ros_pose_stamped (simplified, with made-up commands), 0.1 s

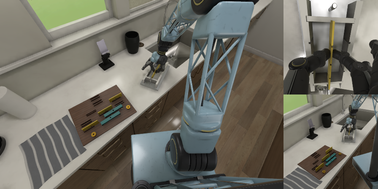R 677 12 1001, 7 10 -99, 52 84 12, 0, tips 0 -11 175, 30 97 176, 0 9 177, -30 95 177. Camera 11 196 1676, 55 -6 -83, -11 -99 0
pose: {position: {x: 0.6765, y: 0.0116, z: 1.0015}, orientation: {x: 0.273, y: 0.960, z: 0.059, w: 0.018}}
gripper: {position: 0.0000}
thumb: {thumb_x: 0.0000, thumb_y: -0.0107, thumb_z: 0.1747}
index: {index_x: 0.0303, index_y: 0.0971, index_z: 0.1757}
middle: {middle_x: 0.0000, middle_y: 0.0093, middle_z: 0.1774}
ring: {ring_x: -0.0303, ring_y: 0.0947, ring_z: 0.1766}

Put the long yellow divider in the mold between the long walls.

pose: {position: {x: 0.6766, y: 0.0116, z: 0.9953}, orientation: {x: 0.273, y: 0.960, z: 0.059, w: 0.019}}
thumb: {thumb_x: 0.0000, thumb_y: 0.0144, thumb_z: 0.1602}
index: {index_x: 0.0303, index_y: 0.0968, index_z: 0.1759}
middle: {middle_x: 0.0000, middle_y: -0.0316, middle_z: 0.1514}
ring: {ring_x: -0.0303, ring_y: 0.0946, ring_z: 0.1766}
